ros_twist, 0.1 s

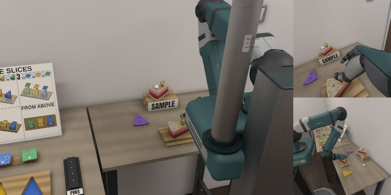R 414 97 109, 50 64 -59, 80 -60 3, 23, tips 15 20 124, 15 74 126, 6 43 74. Base. Camera -562 445 785, 84 -16 -51, -17 -98 2

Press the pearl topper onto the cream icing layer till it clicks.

twist: {linear: {x: 0.120, y: -0.060, z: 0.024}, angular: {x: -0.64, y: 0.12, z: 0.17}}
gripper: {position: 0.023}
thumb: {thumb_x: 0.000, thumb_y: 0.000, thumb_z: 0.000}
index: {index_x: 0.000, index_y: 0.000, index_z: 0.000}
middle: {middle_x: 0.000, middle_y: 0.000, middle_z: 0.000}
cmd_vel: {linear: {x: 0.000, y: 0.000}, angular: {z: 0.00}}
